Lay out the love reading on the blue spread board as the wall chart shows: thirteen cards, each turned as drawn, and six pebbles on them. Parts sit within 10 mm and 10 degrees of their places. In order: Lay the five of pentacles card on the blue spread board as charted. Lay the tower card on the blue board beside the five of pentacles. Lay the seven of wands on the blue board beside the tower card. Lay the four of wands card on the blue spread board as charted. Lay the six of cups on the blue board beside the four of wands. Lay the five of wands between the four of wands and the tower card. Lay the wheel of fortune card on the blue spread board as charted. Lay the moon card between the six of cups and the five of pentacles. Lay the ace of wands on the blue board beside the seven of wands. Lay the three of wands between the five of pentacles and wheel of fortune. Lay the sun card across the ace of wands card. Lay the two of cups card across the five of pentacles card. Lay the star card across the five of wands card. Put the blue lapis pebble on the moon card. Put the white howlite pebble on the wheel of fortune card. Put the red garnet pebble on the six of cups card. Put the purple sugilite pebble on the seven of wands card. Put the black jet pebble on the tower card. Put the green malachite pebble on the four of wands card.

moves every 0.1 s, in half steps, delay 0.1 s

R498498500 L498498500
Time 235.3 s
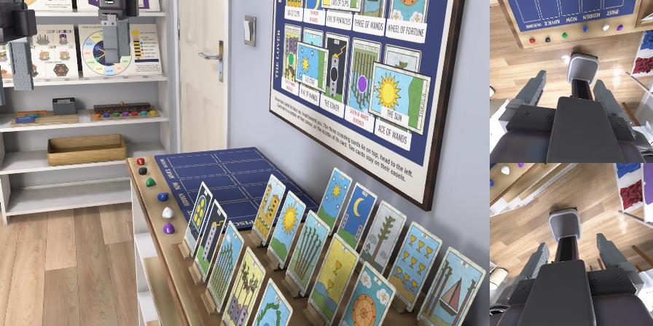C519 R414543436501600500502500400094e363440424 L434542525501600500501500400094e377444518

B503499502
B512495509
B523491518
B534487526
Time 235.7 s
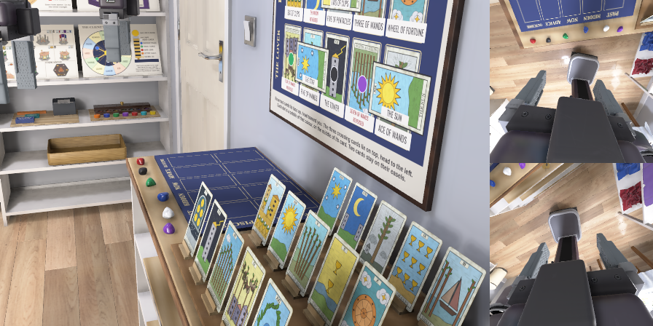C519 R416542437501600500503500400094e366440423 L435541526501600500503500400094e379444517

B543484532
B551481538
B558479543
B560478544
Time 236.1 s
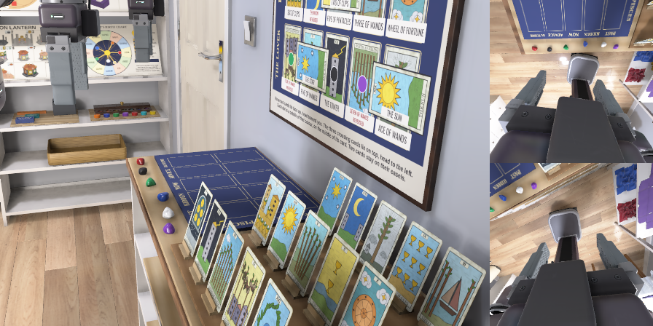C519 R440543439501600500514500401094e388440421 L450541529501600500513500401094e392444515

B560478545
B558479544
B553481540
B547483535
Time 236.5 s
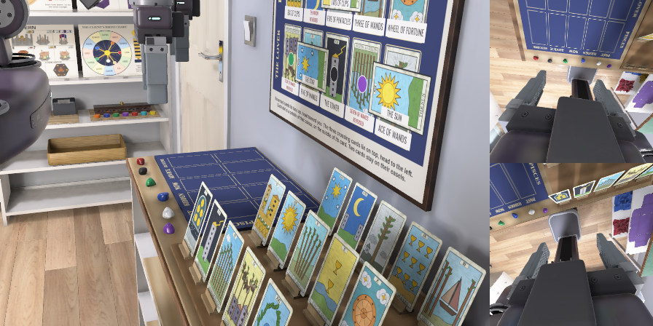C519 R473543446500600500528500404094e427440421 L469542537500600500528500404094e415444515

B537486528
B528489521
B515494512
hold
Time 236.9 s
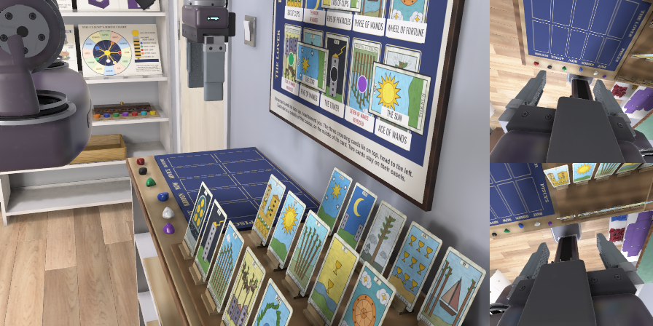C519 R486543451500600500534500406094e442440422 L477542541500600500534500406094e424444516

hold
hold
hold
hold
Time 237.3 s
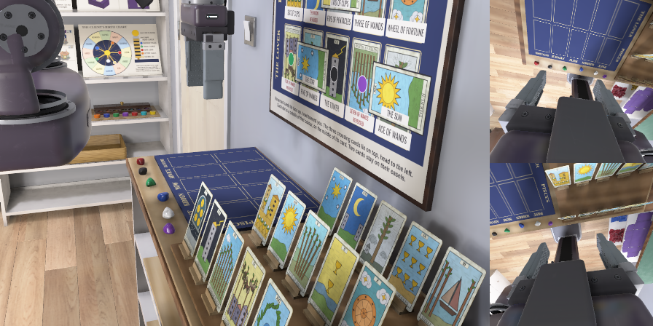C519 R485543451501600500534500406094e442440423 L475541541501600500534500406094e424444516

hold
hold
hold
hold
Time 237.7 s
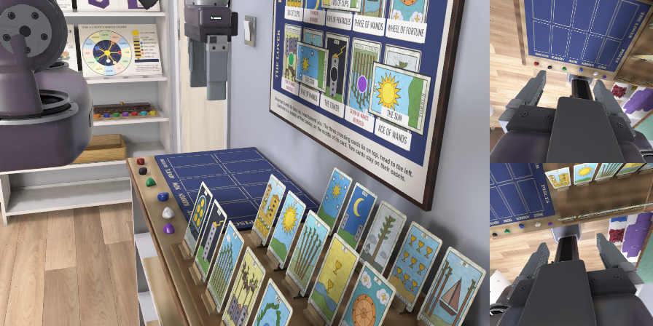C519 R486543451500600500534500406094e442440423 L476542541500600500534500406094e424444516

R498506499e502508501 L498506499e502508501
R500522500e502524501 L500522500e502524501
R500538500e500538500 L500538500e500538500
R498546499e502544501 L498546499e500544500
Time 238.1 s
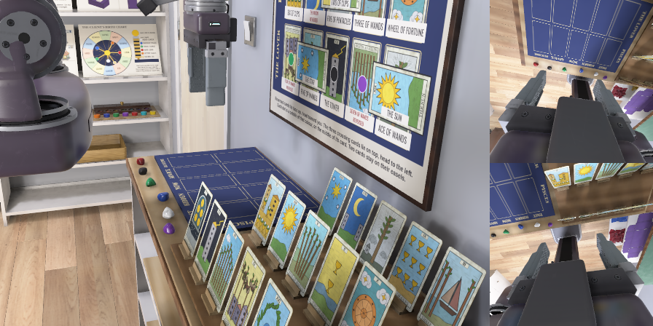C519 R486548451501600500534500406094e443444423 L476547541500600500534500406094e424449516

R496544498e502542501 L498544499e500542500
R497538497e498540499 L499536497e498540499
R499522497e495530496 L499520497e496528498
hold
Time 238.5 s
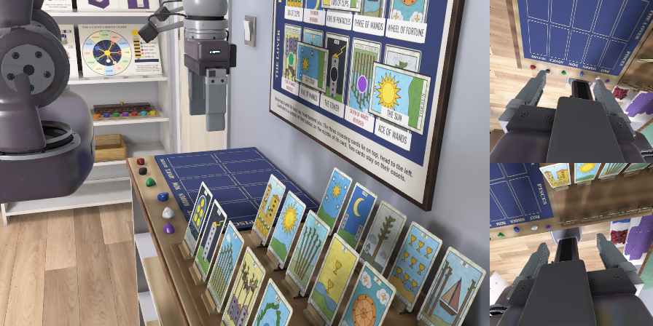C519 R486556451500600500534500406094e443451423 L476554541500600500534500406094e424456516

hold
hold
hold
hold
R497504501500500500482 L508504482494482495485
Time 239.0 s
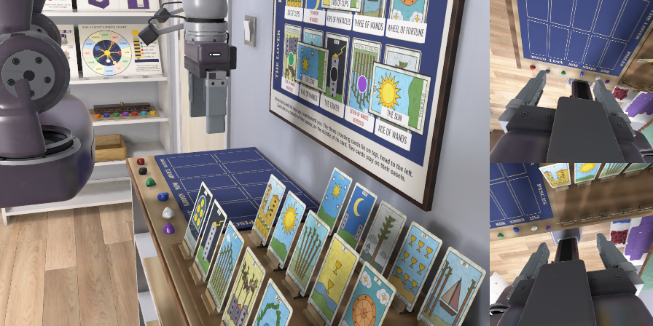C519 R486556451501600500534500406094e442453423 L476555541500600500534500406094e424457516

R499510502 L519510463486460492500
R500518504499500502500 L524510456480446491500
R501526507498500504500 L525510454476436491500
R500536509498502504500 L524508456472432494500
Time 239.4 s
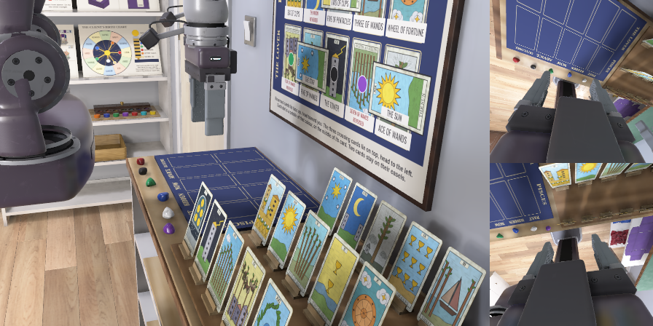C519 R486559452499600500534500406076e446454425 L480557534507599490561488422079e425458516

R500544509499502506500 L521506459468432498500
R499546511498502508500 L520506461464432501500
R499548511497502507500 L520506461463434505500
R500548509498502505500 L520506461461436509500
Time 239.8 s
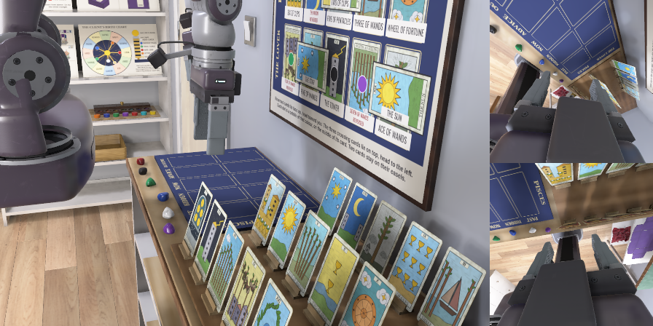C519 R486569454494600498533500406076e455459432 L485559525517595473591474466079e428460518

R499546506499500506500 L519506458459438512500
R498538505 L520506456459440518500
R496530500499500502500 L521506455459442523500
R496522498 L521506455461452522500
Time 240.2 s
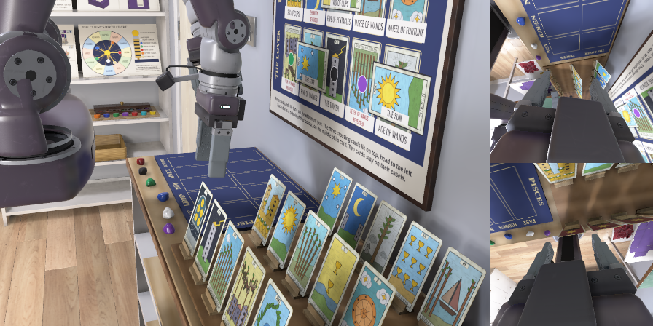C519 R487579456490599497533500406076e462464437 L490561516523587455597483517079e432463520

R496514498 L519506458469462519500
R498506499 L512502475482478511500
L502500490
hold
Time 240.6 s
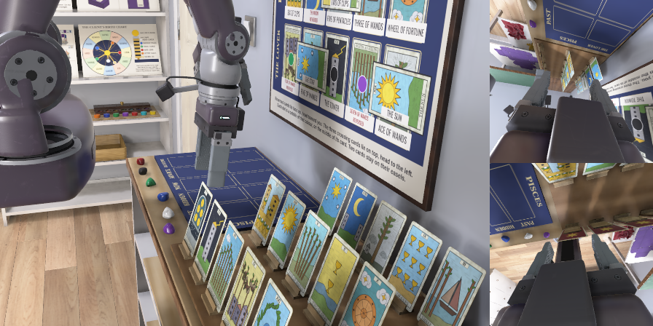C519 R486581456490599496533500405076e463465438 L494562510524580446592500540079e436465521

L498498499
hold
hold
hold
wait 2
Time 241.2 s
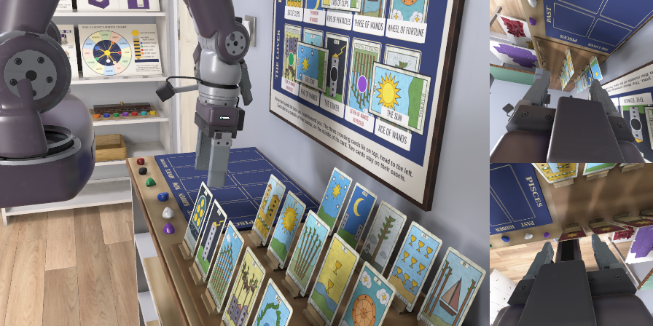C519 R486581456490599496533500405076e463465438 L494562510525580445591500541079e436465521

R496498498 L496498498
hold
R496498498
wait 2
R496510498
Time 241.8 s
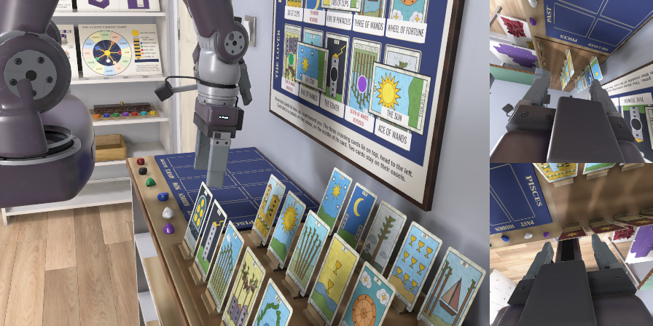C519 R486581456490599496533500405076e463465438 L494562509525580445591500541079e436465521

R495520498503500499500
R495520498
R496514498
R496508498
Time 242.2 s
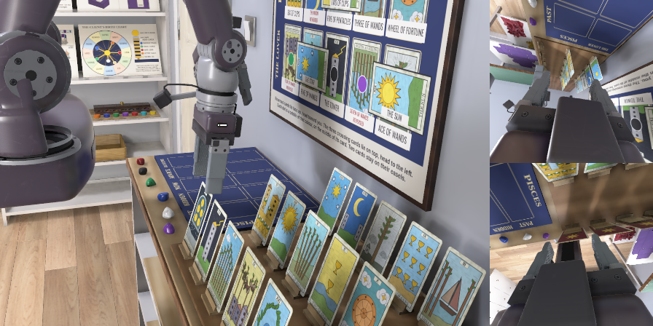C519 R485585456490599497533501405076e464467438 L494562509525580445591500541079e436465521

R496504498
R498502499
hold
hold
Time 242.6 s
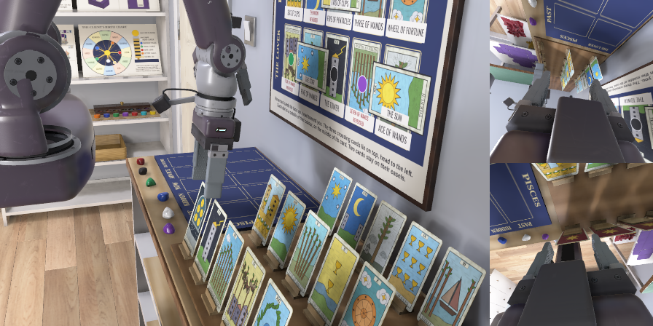C519 R485586456490599497533501405076e465468439 L494562509525580445591500541079e436465521

hold
hold
R496512498500498500500
R496522498
R498518499
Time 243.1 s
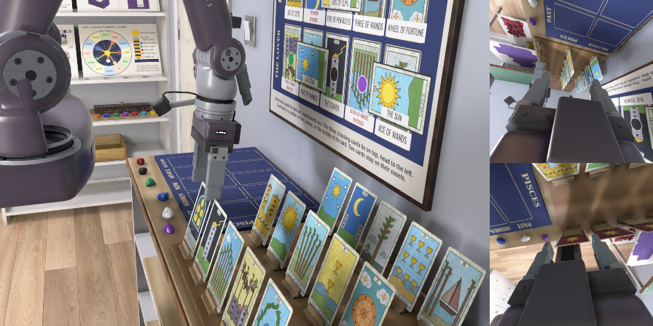C519 R485589456490599497533501406076e467469440 L494562509525580445591500541079e436465521

R499508497
hold
R496498498 L497496497
R496498498500500500493
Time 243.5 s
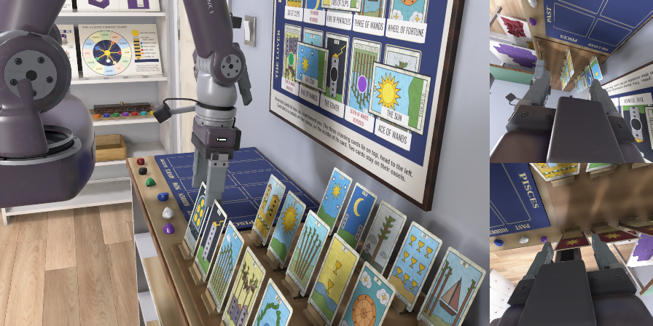C519 R485590455490599497533501406076e467470441 L494562509525580445591500541079e436465521

L498498499
hold
hold
hold
hold
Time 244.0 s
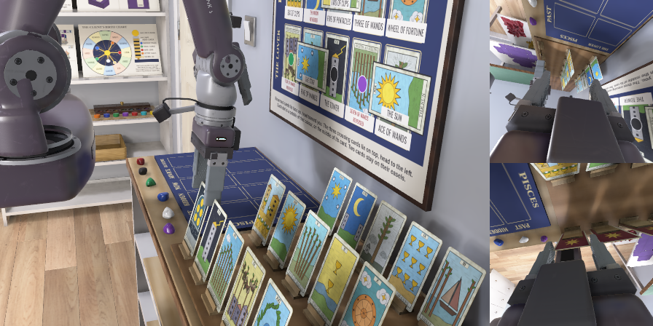C519 R485590455490599497533501406070e467470441 L494562509525580445591500541079e436465521

R498498499499500502500
hold
hold
hold
R502488501501500498500 L499502497
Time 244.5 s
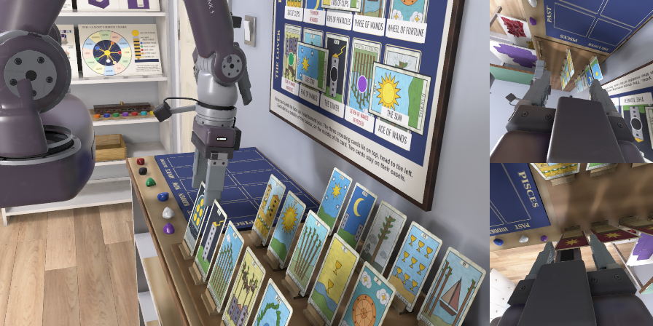C519 R485590455489599497533501406070e468470441 L494562509525580445591500541079e436465521

R502476501 L500504496
R488458497499502497500 L501506494
R472442494501506498500 L502508492
R451428506509532504500 L501510489500500500500
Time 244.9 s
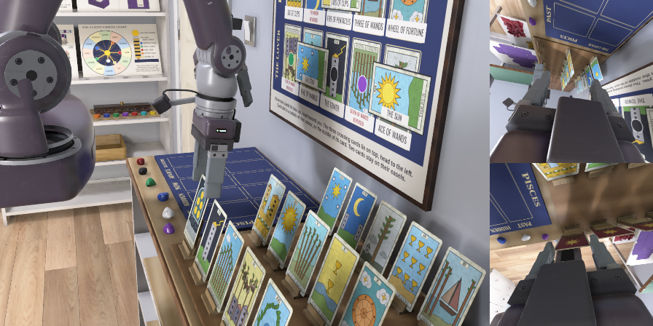C519 R485585455490599497533500406070e464467439 L494563509525580445591500541079e436466521

R438428525517558510500 L503512488
R456454553520572518500 L506516487
R487482576521576525500 L507522485
R524500577521576532500 L509524484
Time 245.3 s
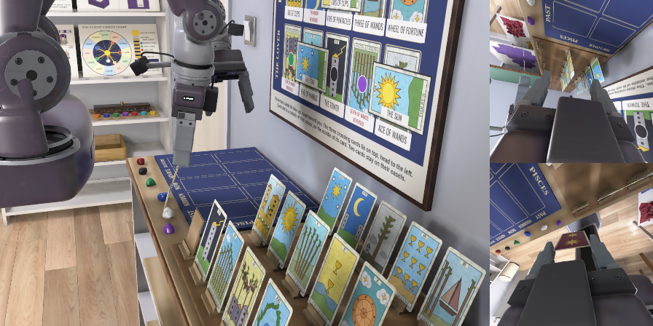C519 R474572461486598512497511401070e452458431 L495566506524580445591500540079e439467521

R546504567522576534500 L509522484
R560504556521574536500 L505518485
R567502550520572538500 L502514486
R577502553521570540500 L501510489
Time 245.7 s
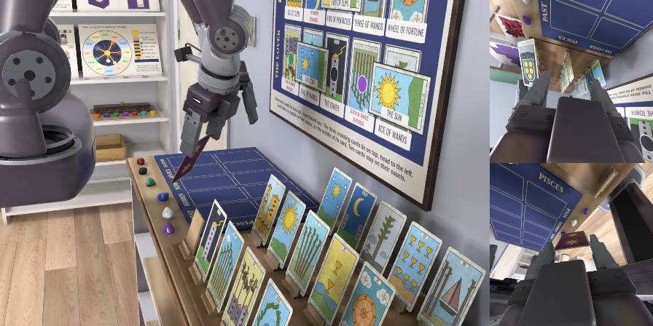C519 R483572476476590536442516420070e463464434 L497571503524580445591500540079e442470520

R583504554519562540500 L500508491
R572504544514544531500 L501506494
R554504531510526518500 L500504496
R527502517506514507500
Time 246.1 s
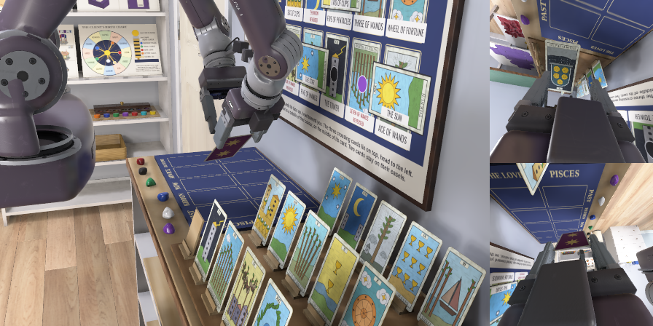C519 R501573487472576558410501456070e479476436 L498574501524580445591500540079e444472519

hold
hold
hold
hold
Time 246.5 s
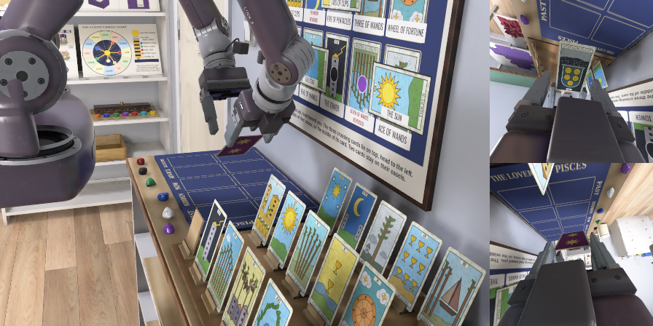C519 R503574489473575561409500459070e480476436 L497574501524580445591500541079e444471519

hold
hold
hold
L501506498499500502500
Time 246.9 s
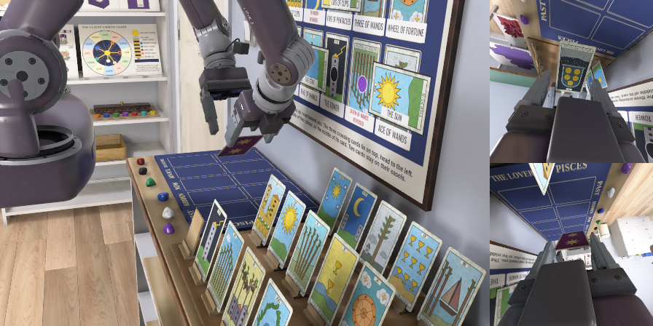C519 R503574489473575561409500460070e480476436 L498574501524580445591500541079e444472519

L505514498498500504500
L506520492
L507522485
L504522482
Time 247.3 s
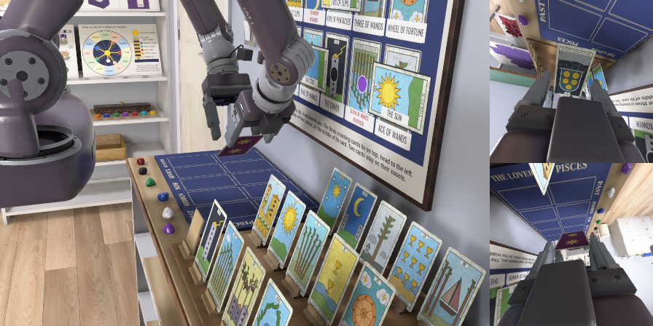C519 R503574489473575561409500460070e480476436 L499577500523580444591502540079e447474520

L504522482
L503514488
L501504494
hold
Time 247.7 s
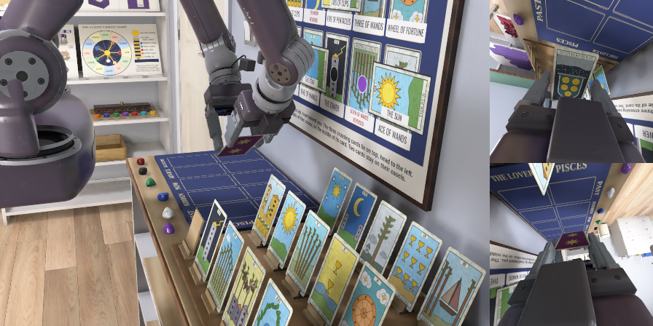C519 R503574489473575561409500459070e480476436 L500581497523580444591502540079e450477518

R498498499
hold
L497498501500500500490
hold
hold
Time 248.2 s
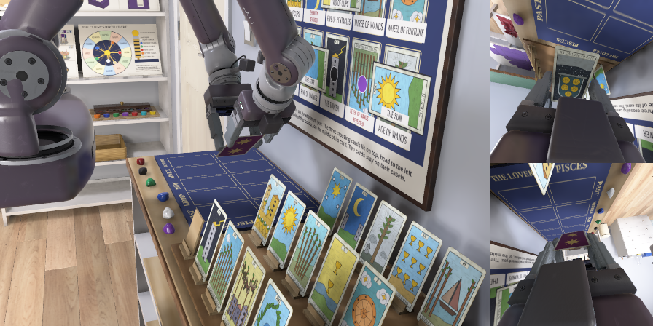C519 R503574489473575561409500460070e480476436 L500581497523580444591502540069e450477518

hold
hold
L498498499498500499500
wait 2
R498498499500500500517
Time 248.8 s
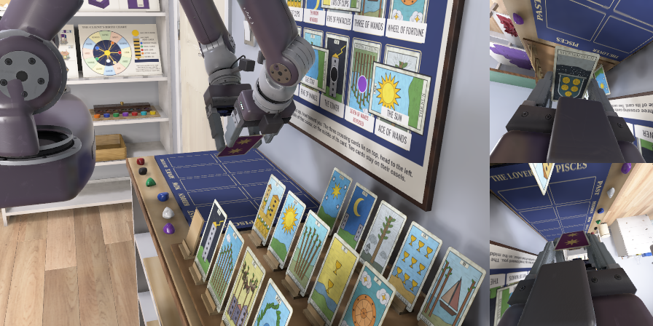C519 R503574489473575561409500460070e480476436 L500581497523579444591502540070e450477519

hold
hold
R499496497 L497496501
R504482486502500496500 L492480512501500498500
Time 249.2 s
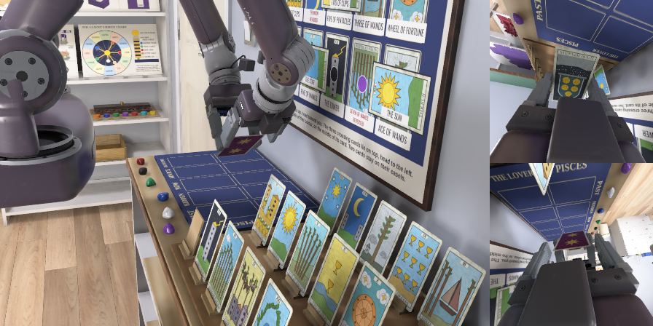C519 R503573489473575561409500460087e480476436 L500581497523579444591502540069e450477519

R507474479 L489472519502500496500
L492480512
hold
R500500500
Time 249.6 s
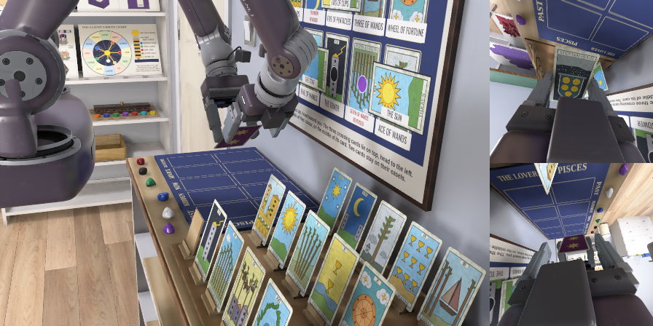C519 R504570486474575562409502460087e479474434 L499577500525579444591500541069e447474519

hold
L498498499
hold
R500488485500498496500 L492490514504504495500
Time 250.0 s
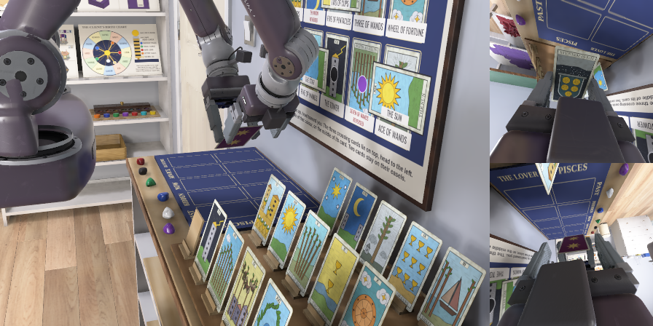C519 R504570486474575561409502460087e479474434 L499578500524579444591500540069e447475519

R502476466499494488500 L484480535511510490500
R495482443495480473500 L475496550524526480500
R484500424489460457489 L472528557538546474500
R480512418482446452500 L471544559547560473500
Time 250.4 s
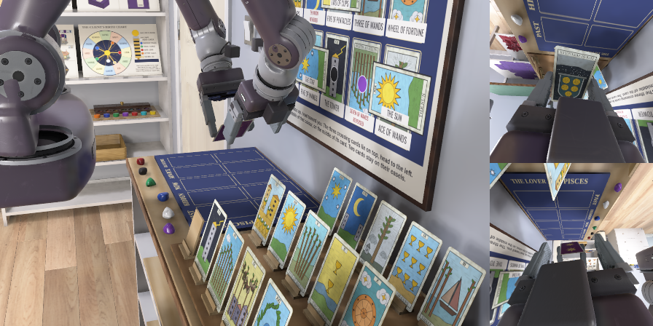C519 R504568477479580557415514450084e475470430 L495577508526583451595486526069e443472521

R480516423478438452500 L472546556549568479500
R481514430474434460500 L474544552547570484500
R481514432472432465500 L475542550544572490500
R479514431472430470500 L475542550543574493500
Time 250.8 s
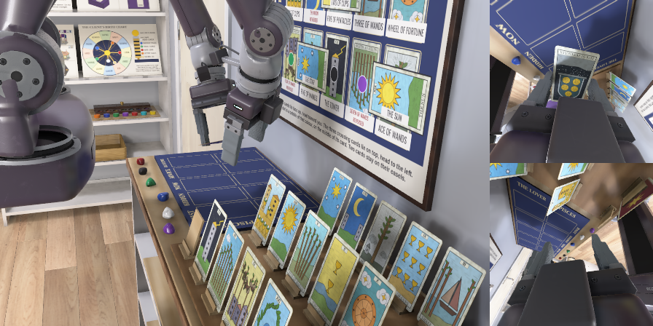C519 R500571461487593535454526415076e468465426 L490587520519594471591471470069e443474522

R479514431471428476500 L474542547540576499500
R477516426470426484500 L472546551538578504500
R475522420469426490500 L471550553533576509500
R477532430476440495500 L476556548526564510500
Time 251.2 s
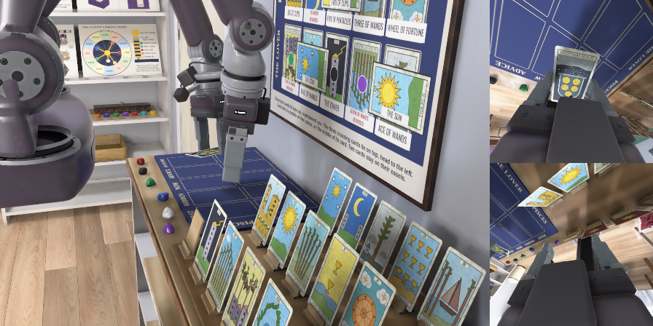C519 R496574445490599510508510401076e463462426 L484597531508599490558487420069e447478523

R480540451485462500500 L482556536517546510500
R486532472490480502500 L488540521510526507500
R492514488 L492518507505510502500
hold
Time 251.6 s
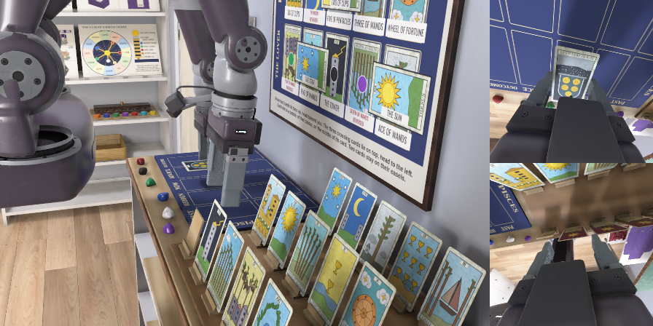C519 R493582436490599497533501405076e466465427 L481607537500600499532499405069e453486526

hold
hold
L500498500
hold
